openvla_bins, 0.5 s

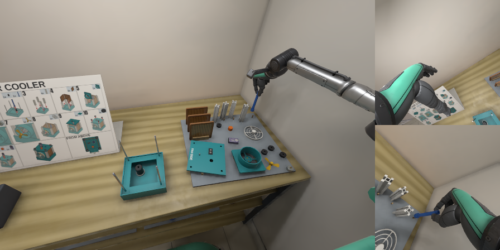R 336 -156 704, 24 66 71, -16 -70 70, 1, tips 15 35 125, 16 56 126, 7 45 64, -10 42 58, -21 41 52. L -197 -321 297, -2 71 71, 23 69 -69, 96, tips 15 12 123, 21 -106 124, 4 -106 125, -13 -107 122, -28 -104 102. Base. Head -14 41. Camera 549, 1 -71 -70

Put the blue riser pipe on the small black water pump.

118 75 67 127 125 126 0 128 128 128 128 128 128 128 128 128 128 128 128 128 128 128 128 128 128 128 128 128 255 128 128 128 128 128 128 128 128 128 128 128 128 128 128 128 128 128 128 128 128
